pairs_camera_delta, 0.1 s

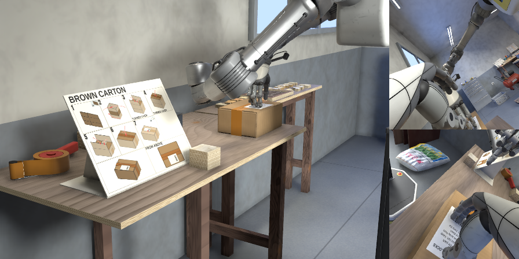R 280 -121 2009, 12 91 40, -52 40 -76, 60, tips 12 13 134, 25 89 136, 7 89 135, -11 89 131. L 183 -184 1811, 56 47 68, -44 87 -24, 58, tips 13 -14 135, 25 -88 136, 7 -88 136, -12 -89 132. Base. Camera 485, 0 -97 -24

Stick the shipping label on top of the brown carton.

R: position x=-3 y=+4 z=-6 rotation rx=+0.2 ry=+0.0 rz=+0.0 grip=+2 thumb thumb_x=+0 thumb_y=+0 thumb_z=+0 index index_x=+1 index_y=+5 index_z=-1 middle middle_x=+0 middle_y=+0 middle_z=+0 ring ring_x=+0 ring_y=+0 ring_z=+0 | L: position x=+0 y=-16 z=-21 rotation rx=+0.2 ry=+0.4 rz=-0.3 grip=+19 thumb thumb_x=-2 thumb_y=+11 thumb_z=-1 index index_x=+0 index_y=-11 index_z=+0 middle middle_x=+0 middle_y=-11 middle_z=+0 ring ring_x=+0 ring_y=-11 ring_z=+0 | base forward=+0 left=+0 turn_left=+0.0
